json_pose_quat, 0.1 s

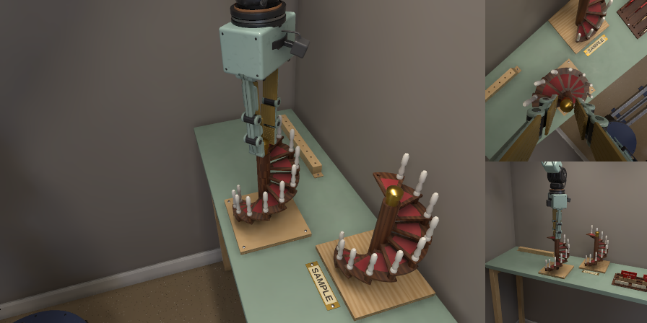R 865 -75 250, 0 0 -100, -76 -66 0, 38. Base. Camera 696 -617 652, 17 76 -63, 96 -27 -7
{"arm": {"position": [0.865, -0.075, 0.250], "rotation": [0.000, -0.910, 0.415, -0.002], "gripper": 0.038}, "base": [0.000, 0.000, 0.000]}

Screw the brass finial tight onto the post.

{"arm": {"rotation": [-0.001, -0.969, 0.247, 0.002]}}
